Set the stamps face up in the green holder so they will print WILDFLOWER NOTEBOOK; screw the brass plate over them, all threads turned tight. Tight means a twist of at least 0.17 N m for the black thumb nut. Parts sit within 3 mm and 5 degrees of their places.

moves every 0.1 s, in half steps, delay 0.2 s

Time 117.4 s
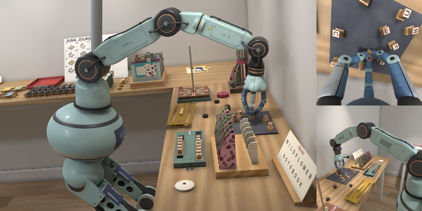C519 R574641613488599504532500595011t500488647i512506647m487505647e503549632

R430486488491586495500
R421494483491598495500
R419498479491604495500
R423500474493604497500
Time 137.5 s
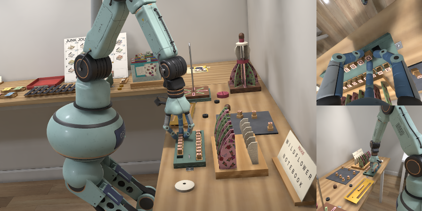C519 R501645585501600502592498538028t500476646i518510646m481512646e467513622

Rm503497500
Rt500503500
Rt500501501
hold
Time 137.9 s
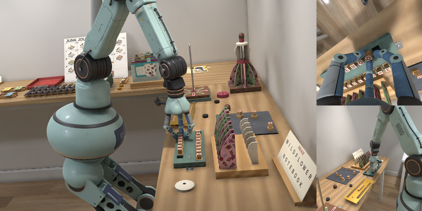C519 R501645585501600502592498538024t500480646i517510647m483511646e467513622

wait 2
R500486500
R502472501
R511464512
R527466527
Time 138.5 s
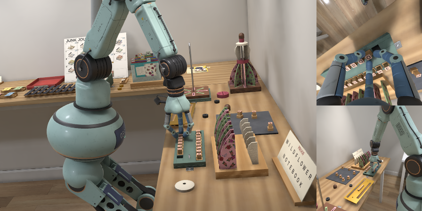C519 R501643585501600502592498538023t500480647i517510647m483510646e466512622

R551478551500498500500
R569494574500496500500
R580500582499496502500
R583500585500496500500
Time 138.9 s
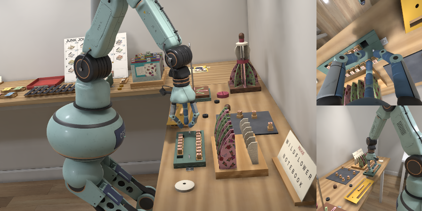C519 R509638594501600502592498539023t500480647i517510647m483509646e465509628

R582500586500496500500
R582500586500496500500
R585502586500496500500
R585502586500496500500
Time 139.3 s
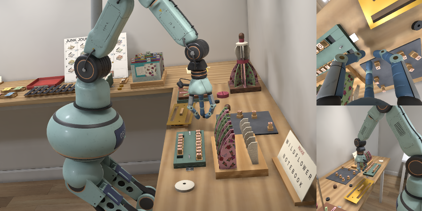C519 R527637612500600501591500542023t500480647i517510647m483509646e472512635

R582502584
R578502581501496498500
R559508563
R539514541
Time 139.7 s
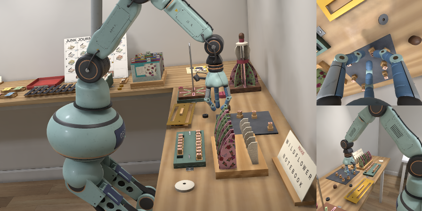C519 R543638628499600500590501544023t500480647i517510647m483509646e481517641

R519512521
hold
hold
hold
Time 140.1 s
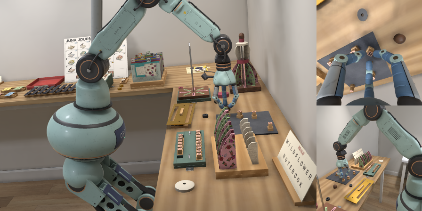C519 R552640638500600500589500545023t500481647i517510647m483509646e486522645

R501512498
R500524500
R500526500
R498520499498502499500
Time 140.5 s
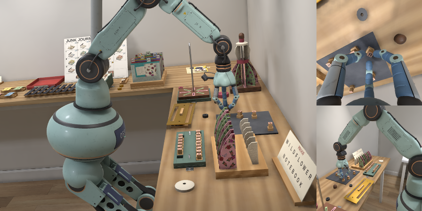C519 R552641638500600501589500545023t500481647i517510647m483509646e487523645

hold
R500504500500500500500
hold
hold
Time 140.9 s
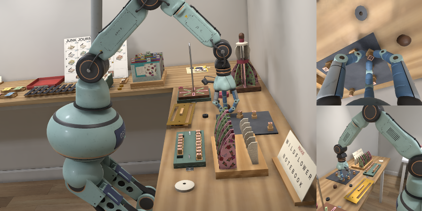C519 R552645638501600500590500544023t500481647i517510647m483509646e488524645

Rt500508500i495497500m505497500
hold
hold
Ri497498499m503499500
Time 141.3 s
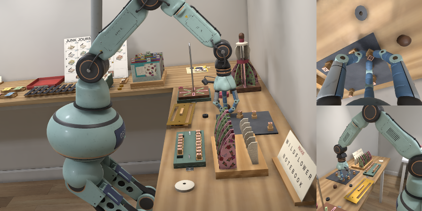C519 R553645638500600500590500544021t500482647i516509647m484509646e489525645

Ri495498499m504499500
Ri493497498m506498499
Ri491497497m507498498
Ri490497496m509498497
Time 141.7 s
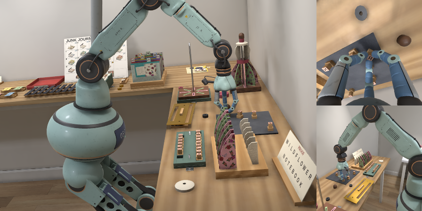C519 R553645638500600500590500544012t500488647i514507647m487507648e489525645

Rt500500499i489497495m509498496
Rt500501499i488498495m510498495
hold
hold
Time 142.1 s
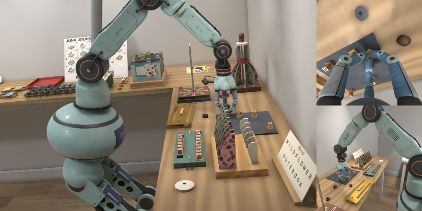C519 R553645638500600500590500544011t500488647i513506647m487507648e489525645

R500486500
R500470500
R497456497500504500500
R493452492500512500500
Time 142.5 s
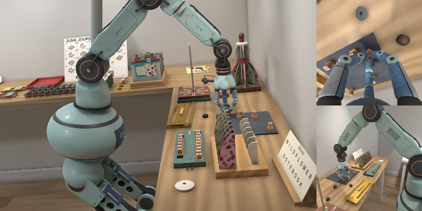C519 R552644638500600500590500544011t500488647i512506647m487506647e488524645

R479466475500536500500
R464482456499564502500
R452494438500586503500
R446498430502600501500
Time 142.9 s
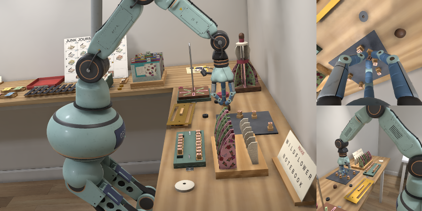C519 R550635636501600500595499533011t500488647i512506647m487506647e483519644

R442500428500604500500
R441500430499604502500
R441500430499606502500
R443500431499604502500
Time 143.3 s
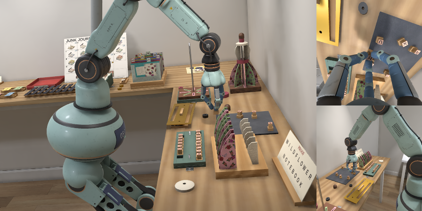C519 R537635619500600501589500454011t500488647i512506647m487506647e477515639

R443500431499604502500
R444500432499602502500
R452504441499584502500
R464510456499566502500
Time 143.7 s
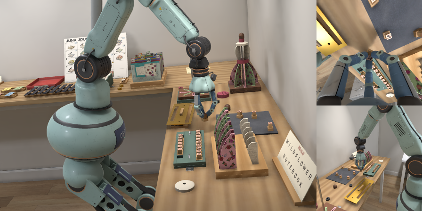C519 R525635604500600500531500405011t500488647i512506647m487506647e471512634

R482520475500536500500
R492526491500514500500
R498518499
hold
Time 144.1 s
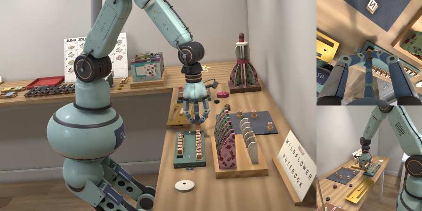C519 R518637596500600501492501400011t500488647i512506647m487506647e469512630

hold
hold
R502508501498500499500
R504516501
R502516501
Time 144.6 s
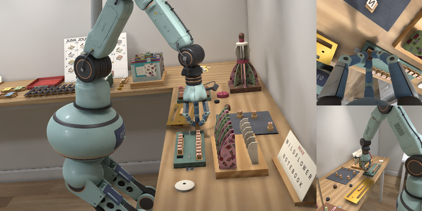C519 R518639596500600500490500400011t500488647i512506647m487506647e470513629

R498514499
R497512497
R498510499
R500510500
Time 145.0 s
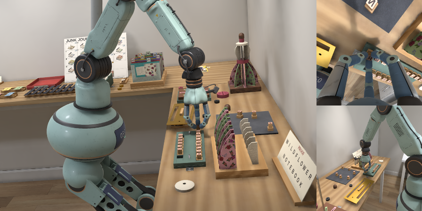C519 R519642596500600500490500400011t500488647i512506647m487506647e472514628

R502510501
hold
R500502500
R500500500500502500500
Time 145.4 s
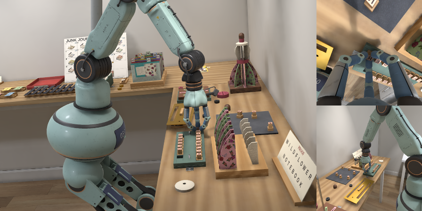C519 R518645596500600500490500400011t500488647i512506647m487506647e473515627

hold
hold
Rt500491500i504502500m496502500
Rt500487499i507504500m493504500
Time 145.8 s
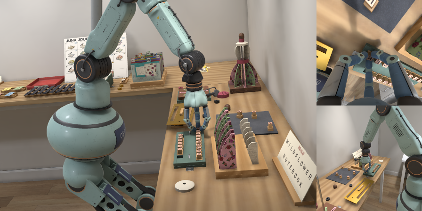C519 R519645596500600500489500401011t500488647i512506647m487506647e473515627

Rt500486499i509505500m491506500
Rt500497500m494504500
Rt500503501i501501500m500501500
Rt500506501i497499500m503499500
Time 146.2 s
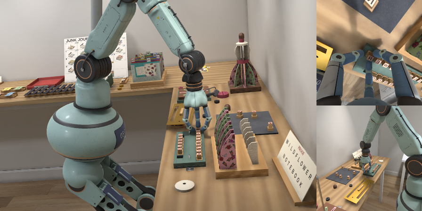C519 R519645596500600500489500401029t500475646i519510647m480510647e473515627

Rm504498499
Rm503499500
hold
hold
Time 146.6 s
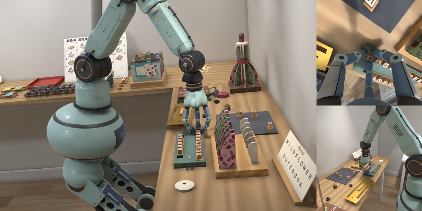C519 R519645596500600500489500401023t500481647i517510647m483510647e473515627

hold
R500488500
R502472501
R514464508
R529466521500504500500
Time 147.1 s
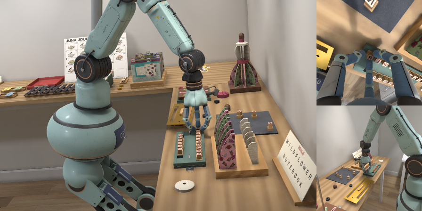C519 R519643596500600500489500401022t500481647i517510647m483510647e473515628

R555480540500508500500
R579494556500512500500
R589502564502512501500
R593502567502514501500
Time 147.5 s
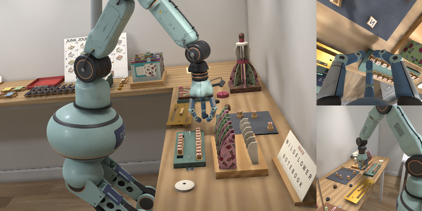C519 R527637602501600500485500401022t500481647i517510647m483510647e472513631

R593500567501514498500
R593500567501514498500
R593502567500514500500
R588504563500512500500
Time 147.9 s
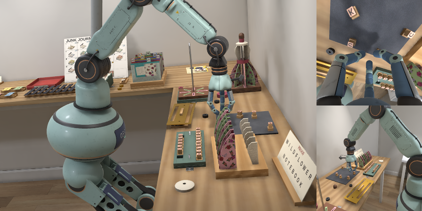C519 R545638615500600500476500403022t500481647i517510647m483510647e482520636

R566510548501510498500
R543516532
R522512515500502497500
hold
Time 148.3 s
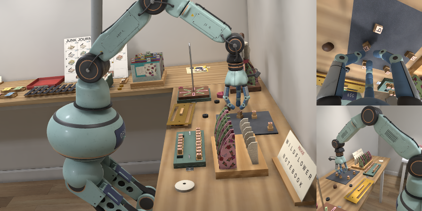C519 R563639628499600500467500406022t500481647i517510647m483510647e492529641

hold
hold
hold
R500512500
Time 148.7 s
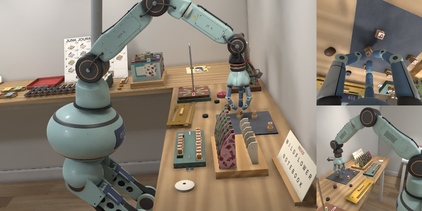C519 R565640630500600500467500406022t500481647i517510647m483510647e493531642

R500524500
R500526500
R500520500
hold
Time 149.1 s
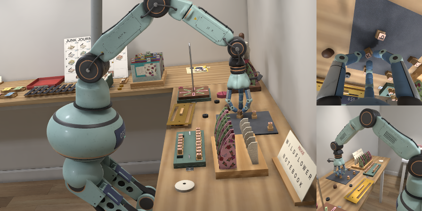C519 R565642630500600500467500406022t500481647i517510647m483510647e494532641

hold
hold
Rt500506500i493496500m505497500
R500502500
hold
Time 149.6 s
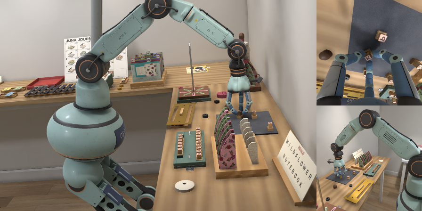C519 R565645630500600500467500406022t500481647i517510647m483510647e495533641

Rm504497499
Rt500504498m505496497
Rt500505498m506494496
Rt500506497m507493495
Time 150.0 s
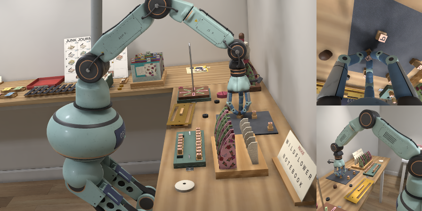C519 R565645630500600500467500406012t500485647i510506647m487508648e495533641

Rt500507497i499500499m507492495
Ri499500498m508491494
hold
hold
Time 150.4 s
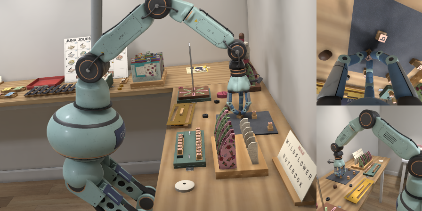C519 R565645630500600500467500406011t500486647i511506647m488508647e495533641

hold
R500486500
R500470500
R497456497500498500500
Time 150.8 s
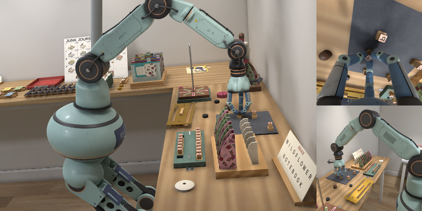C519 R565645630500600500467500406011t500486647i511506646m488508646e495533641

R489452494500490500500
R467466481502466501500
R445482466500440500500
R425492453500420500500
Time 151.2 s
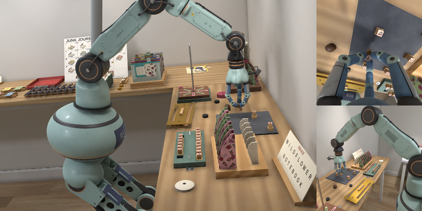C519 R563636629500600500473500404011t500486647i511506646m488508646e492529641

R412496447500408500500
R410500446500404500500
R410500446499402502500
R409500444499400502500
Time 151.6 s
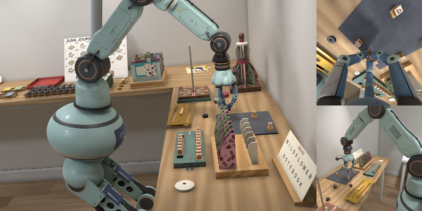C519 R547635618501600500533500406011t500486647i511506646m488508646e482520638

R409498444499402502500
R409498444500402500500
R409500444500400500500
R409500444499400502500
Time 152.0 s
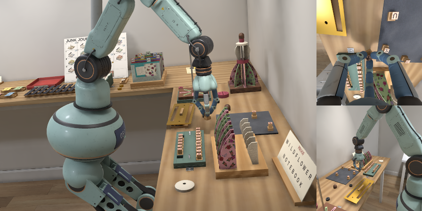C519 R529635608501600500583500444011t500486647i511506646m488508646e472512635

R413500448499404502500
R427504457499420502500
R444510468499440502500
R468520479499464502500
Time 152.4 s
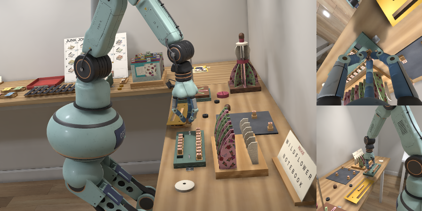C519 R508635595501600501598499520011t500486647i511506646m488508646e463508631

R488524493499486502500
R498518499
hold
hold
